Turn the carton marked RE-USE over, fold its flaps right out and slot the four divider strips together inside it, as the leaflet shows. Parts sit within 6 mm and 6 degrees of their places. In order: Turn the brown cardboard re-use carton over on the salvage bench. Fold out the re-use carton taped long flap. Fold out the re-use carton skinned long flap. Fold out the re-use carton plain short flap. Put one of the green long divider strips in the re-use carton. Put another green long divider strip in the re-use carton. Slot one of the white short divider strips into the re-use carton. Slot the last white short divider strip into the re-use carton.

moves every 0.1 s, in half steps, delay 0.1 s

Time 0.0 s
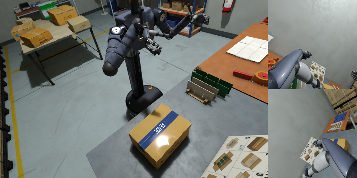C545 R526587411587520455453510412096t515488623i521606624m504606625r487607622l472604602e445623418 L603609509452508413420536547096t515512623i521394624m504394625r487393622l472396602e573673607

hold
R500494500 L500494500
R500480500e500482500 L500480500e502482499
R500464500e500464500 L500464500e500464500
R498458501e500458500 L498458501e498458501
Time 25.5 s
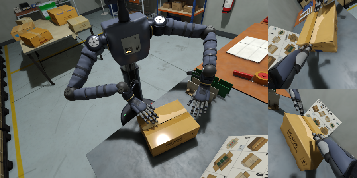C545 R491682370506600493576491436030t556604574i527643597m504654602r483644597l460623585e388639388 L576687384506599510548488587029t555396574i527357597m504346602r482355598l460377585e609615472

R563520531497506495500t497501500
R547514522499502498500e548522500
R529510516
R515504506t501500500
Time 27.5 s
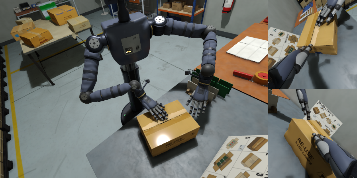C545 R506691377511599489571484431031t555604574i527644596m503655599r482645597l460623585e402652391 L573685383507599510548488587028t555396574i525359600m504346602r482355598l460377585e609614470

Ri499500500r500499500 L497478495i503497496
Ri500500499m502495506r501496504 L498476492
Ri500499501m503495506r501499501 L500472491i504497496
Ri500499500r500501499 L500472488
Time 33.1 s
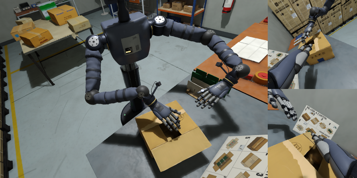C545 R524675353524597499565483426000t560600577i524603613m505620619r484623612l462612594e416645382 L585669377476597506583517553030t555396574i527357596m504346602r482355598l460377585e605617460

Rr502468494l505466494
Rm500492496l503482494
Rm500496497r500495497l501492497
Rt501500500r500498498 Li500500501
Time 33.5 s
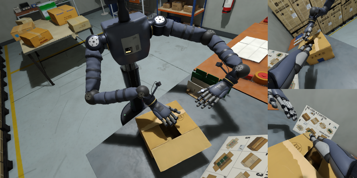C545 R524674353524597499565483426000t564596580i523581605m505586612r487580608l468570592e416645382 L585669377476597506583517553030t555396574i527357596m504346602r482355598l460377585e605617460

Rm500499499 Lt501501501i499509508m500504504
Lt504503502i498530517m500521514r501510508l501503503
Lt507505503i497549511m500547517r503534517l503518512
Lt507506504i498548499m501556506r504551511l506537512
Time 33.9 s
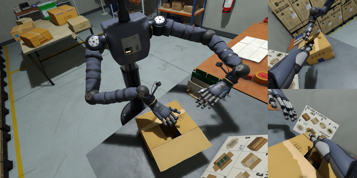C545 R524675353524597499565483426000t564596580i523581605m505584611r487578606l468568591e416645382 L585670377476597506583517553015t557398576i525376610m504359612r483361603l460379587e605617460

Lt506505503i499533493m501545495r503550499l506544503
Lm500524493r502531494l504532496
Lt502502501i500506499m500510496r501514496l502517495
Lr500507498l501507498
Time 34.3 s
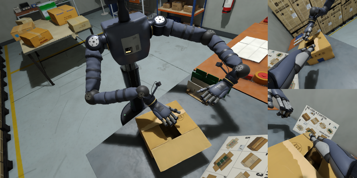C545 R524675353524597499565483426000t564596580i523581605m505584611r487578606l468568591e416645382 L585670377476597506583517553000t564403579i523418605m505413612r487417608l467426594e605617460

R500502500 Lr500504498l501504498
R497512502
R495524503
R491538505
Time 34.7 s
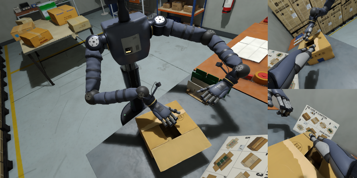C545 R523676353524597499565483426000t564596580i523581605m505584611r487578606l468568591e416645383 L585670377476597506583517553000t564404580i524419605m505416611r487422606l468431591e605617460

R490550506
R490552506
R489550509499498498500
R486538517
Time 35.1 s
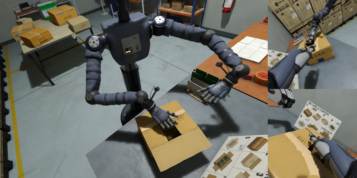C545 R521687354524597499565483426000t564596580i523581605m505584611r487578606l468568591e414649386 L585669377476597506583517553000t564404580i524419605m505416611r487422606l468431591e605617460

R485522527
R486506533
R485494534
R490480526
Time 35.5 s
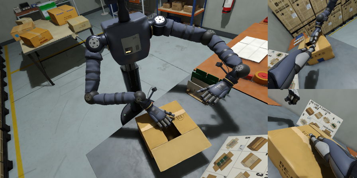C545 R518691360525597499565482426000t564596580i523581605m505584611r487578606l468568591e410653390 L585670377476597506583517553000t564404580i524419605m505416611r487422606l468431591e605617460

R492466518e492488491
R494452515
R494444515i500499500
R490436526501498502500
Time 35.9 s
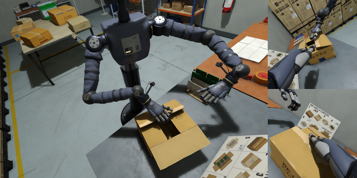C545 R516682364525597498565482426000t564596580i523581605m505584611r487578606l468568591e408651389 L585670377476597506583517553000t564404580i524419605m505416611r487422606l468431591e605617460

R483434539501496502500
R476440555499494498500
R469450568496492497500e472490500
R461472577493492499500
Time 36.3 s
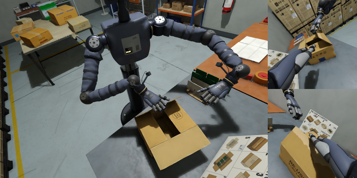C545 R513670372525597499567482428000t564596580i523580605m505584611r487578606l468568591e405648387 L585670377476597506583517553000t564404580i524419605m505416611r487422606l468431591e605617460

R456492582489492501500
R456514582488490507500
R457530579486490512500
R461548570491492517500e484518525
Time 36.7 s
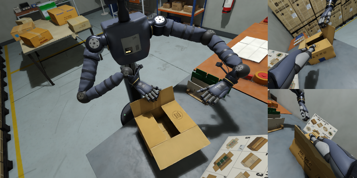C545 R502669392523597492572477435000t564596580i523580605m505584611r487578606l468568591e399650391 L585669377476597506583517553000t564404580i524419605m505416611r487422606l468431591e605617460

R467562560497492520500
R475574546507492521500
R485582531514492522500
R495584512513496520500
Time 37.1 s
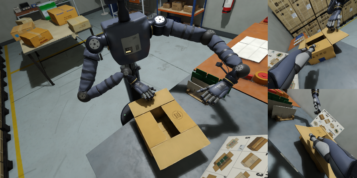C545 R495683404509599493579489439000t564596580i523580605m505584611r487578606l468568591e396654397 L585669377476597506583517553000t564404580i524419605m505416611r487422606l468431591e605617460

R503578496511498515500e508508502
R507562484e504502500
R507546480501500502500 L497500499
R504528486 L479502496500504500500
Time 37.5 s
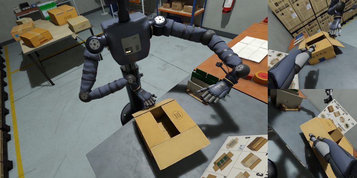C545 R496698403500600499580499440000t564596580i523580605m505584611r487578606l468568591e397656398 L585670377476597506583517553000t564404580i524419605m505416611r487422606l468431591e605617460

R502508492 L458504491500508500500
R502482495 L436508483500514500500
R501456497 L418510477500518500500
R500430500 L410510475500518500500
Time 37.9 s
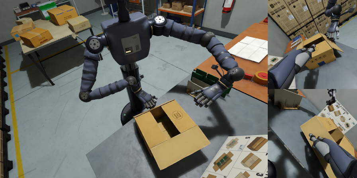C545 R496698401500600499580499440000t564596580i523580605m505584611r487578606l468568591e397656398 L574671375477597508587517546000t564404580i524419605m505416611r487422606l468431591e603618457

R499410498e516478468 L410510475499518498500e476506456
R493406492502496499500e509466463 L411510476499518498500e474504453
R487418480503492496500e489458465 L411510476500518500500e468508451
R473442456503480494500e444442474 L411510476500518500500e463512450
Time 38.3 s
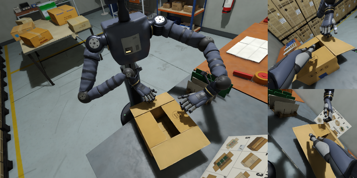C545 R496682400501600500581499441000t564596580i523580605m505584611r487578606l468568591e399651392 L556673370479597511592517534000t564404580i524419605m505416611r487422606l468431591e598620447

R457462432505470493500 L410508475500518500500e457510448
R448472419508466489500 L408510476500518500500e453508448
R445474414508464486500 L412510478500516500500e451508449
R446476411506464485500 L430508482498514501500e457508460
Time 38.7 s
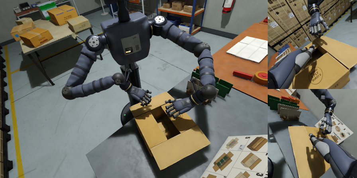C545 R488672388506600504591496459000t564596580i523580605m505584611r487578606l468568591e383635389 L536675365480597514596517521000t564404580i524419605m505416611r487422606l468431591e588623435

R451476413506466485500 L452506488498510501500
R461480430505474488500 L476504495
R474486453502482492500
R487492477502490495500 L501500502500500500500
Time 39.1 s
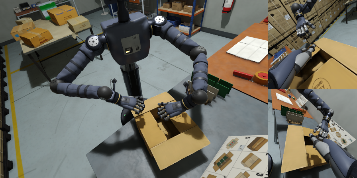C545 R476666369515598511598487483000t564596580i523580605m505584611r487578606l468568591e371622391 L525677362481597515598517514000t564404580i524419605m505416611r487422606l468431591e581624428

R496498493
hold
hold
L501514502
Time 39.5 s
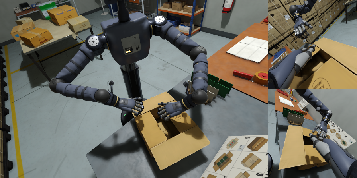C545 R475665367516598512598485486000t564596580i523580605m505584611r487578606l468568591e370622391 L525677362481597515598517514000t564404580i524419605m505416611r487422606l468431591e581624428

R501500502 L502530503
L501548506500498500500
L504558507
L510554510500498500500
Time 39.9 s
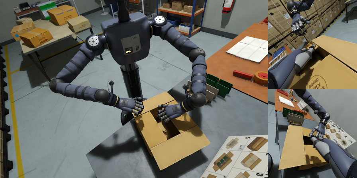C545 R476666367516598512598485486000t564596580i523580605m505584611r487578606l468568591e370622391 L525685363481597515598517514000t564404580i524419605m505416611r487422606l468431591e580627429

L518540511
L528520514498498501500e515504515
L535504517e524496519
L531486515500500500500e522490515
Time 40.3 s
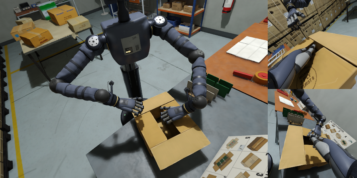C545 R475666367516598512598485486000t564596580i523580605m505584611r487578606l468568591e370622391 L530692365480597514597517516000t564404580i524419605m505416611r487422606l468431591e580631432

R502500499500498500500 L522474511
R515504494501488502500 L517460506
R532508487501478502500 L515448506
R553512480502464499500 L523438508500498500500
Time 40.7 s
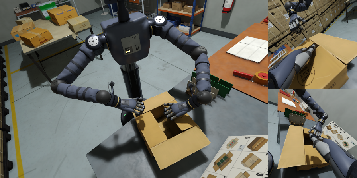C545 R477666367515598513598486490000t564596580i523580605m505584611r487578606l468568591e372623390 L534687368481597514597517516000t564404580i524419605m505416611r487422606l468431591e585628435

R569516475503454498500 L533434514500496500500
R576516476502450499500 L552436524501490502500e546466541
R576516476502448499500 L570442534500484504500e554470559
R574516477503448501500 L582462544496480505500e556480579
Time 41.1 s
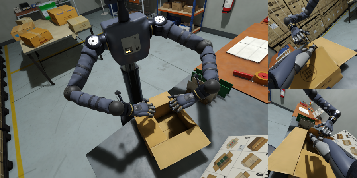C545 R492670361510597520595485527000t564596580i523580605m505584611r487578606l468568591e393629380 L544671371479597513596518521000t564404580i524419605m505416611r487422606l468431591e593622441

R570518477502452499500 L586484548491476505500e552490597
R551530481502464499500 L585510549486474503500e544496604
R530544488500478500500 L581532546482474496500
R509556492 L572550542486474487500
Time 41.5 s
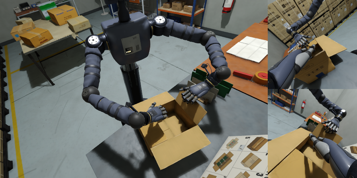C545 R506676357503597525582483555000t564596580i523580605m505584611r487578606l468568591e420630374 L563670381476597500590522537000t564404580i524419605m505416611r487422606l468431591e605619461

R495564496498498501500 L560564537494474481500
R488564495 L543580528503480477500
R488556495 L528590517511486475500
R478538489 L506588503512494480500e493514479
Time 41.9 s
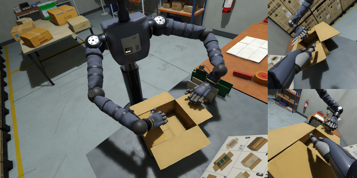C545 R505689356502597524580484557000t564596580i523580605m505584611r487578606l468568591e427635376 L575685388491599495585510552000t564404580i524419605m505416611r487422606l468431591e608619476

R469518485 L490576494508498486500
R466498485 L479558491
R468486488 L475544491
R476470493e476484493 L483526494
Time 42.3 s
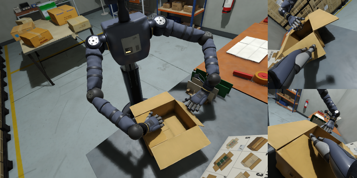C545 R499692353502597524580484557000t564596580i523580605m505584611r487578606l468568591e424636376 L573701387500600500584500554000t564404580i524419605m505416611r487422606l468431591e606624471

R484458493e476478490 L491508496
R487446493e476478490 L497482499
R480438493502502499500e472478491 L498456501
R463432487502506499500e454474496 L500426500
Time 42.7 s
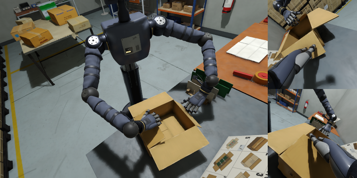C545 R495682351502597524580484557000t564596580i523580605m505584611r487578606l468568591e419632375 L572701387500600500584500554000t564404580i524419605m505416611r487422606l468431591e605625469

R444434481502510499500e442474498 L500406500
R423446477501516497500 L511400503500502500500
R409464473501522493500 L523406508500504500500
R404490471496526489500 L544418512500508500500
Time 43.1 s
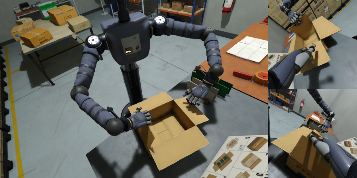C545 R483670347506597524585483551000t564596580i523580605m505584611r487578606l468568591e405627374 L573683387500600499585500553000t564404580i524419605m505416611r487422606l468431591e608617473

R402514472488528486500 L559428515503510501500
R407538474482528492500e407500547 L555444513503510501500
R418554477480526502500e427496541 L540462510500508500500
R435572482485522513500 L522482506
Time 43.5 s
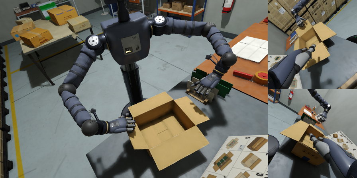C545 R460673340518598511593480532000t564596580i523580605m505584611r487578606l468568591e384627384 L585666390500600500588500547000t564404580i524419605m505416611r487422606l468431591e610611476

R452584488488518520500
R476588495490512524500
R497586499494506522500
R512570505496500514500 L500500500
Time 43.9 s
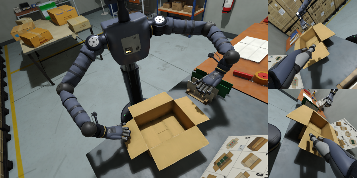C545 R451692338503600501598497522000t564596580i523580605m505584611r487579606l468568591e378629389 L586665391500600500589500546000t564404580i524419605m505416611r487422606l468431591e610610477

R517550506
R513528507
R507514505
hold
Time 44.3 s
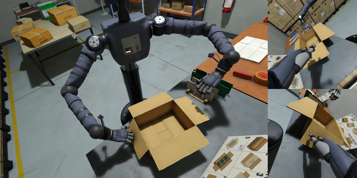C545 R454702339499600500598501522000t564596580i523580605m505584611r487579606l468568591e382634388 L586665391500600500589500546000t564404580i524419605m505416611r487422606l468431591e610610477

hold
hold
Lt502502502i499499502
Lt511522514i499494511m500497503r500505499l500501500
Lt506553533i500481517m500492508r501518494l501507497
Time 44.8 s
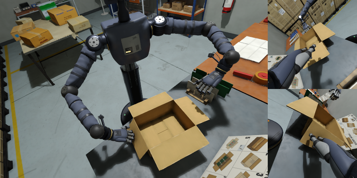C545 R454702339499600500598501522000t564596580i523580605m505584611r487579606l468568591e382634388 L586665391500600500589500546000t566406581i523419607m505416611r487422606l468431591e610610477

Lt479581542i501474514m501486511r502532480l506522487
Lt444587530i501483508m501482511r503531467l509527477
Lt450559514i500495502r502520471l512520473
Lt465530500i500502501m501493503l508507483
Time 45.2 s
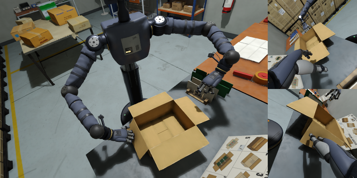C545 R454702339499600500598501522000t564596580i523580605m505584611r487579606l468568591e382634388 L586665391500600500589500546082t539492626i524393623m506398624r489456580l475456574e610610477

Lt487512497i500501500r500501494l503502491
Lt493506498r500501495l502501496
Lt496503499i500499500l500501498
R500498500 L501500502t498493501i500506502m500503500
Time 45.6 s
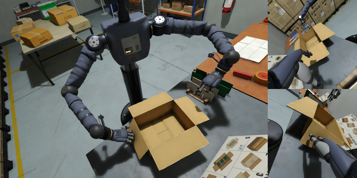C545 R454702339499600500598501522000t564596580i523580605m505584611r487579606l468568591e382634388 L586665391500600500589500546096t516512623i524395624m507394626r490459568l479461560e610610477

R500482500 L512502516500498500500t499484501i500517501m500511499
R500462500e488478495 L523506537500496500500t500487501i500515501m500511500
R501436502 L539510561500494500500t500489500i500510500m500512500l501500500
R502416503 L550514582500490500500t500489500i500511500m500512500
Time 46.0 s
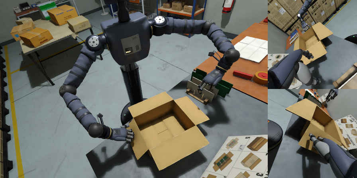C545 R454696339499600500598501522000t564596580i523580605m505584611r487579606l468568591e381632388 L590666396500600500588500548076t515498625i523410625m506404625r490460566l478461560e611610481

R500408500497500504500 L555516591498490501500t500487500i500512500m500512500
R498412497495500512500 L555516591501490502500t500487500i500510500m500512500
R498424488489496525500 L556514588501490502500t500489500i500511500m500512500
R493436479482494538500 L555516586500490500500t500492500i500505500m500512500
